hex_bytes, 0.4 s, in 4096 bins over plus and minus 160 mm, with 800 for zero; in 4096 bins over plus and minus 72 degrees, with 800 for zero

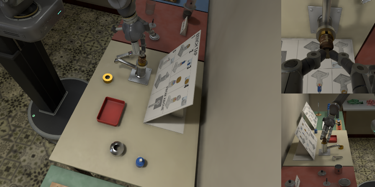R 58 602 629, 35 94 1, 22 -9 97, 2, tips 0 -15 175, 30 107 170, 0 10 178, -30 108 169. Camera 786, 7 84 54, 100 -8 0

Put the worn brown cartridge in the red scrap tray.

86C55C68F84680B8C1FFF8008008008007C38228008008008007A7837
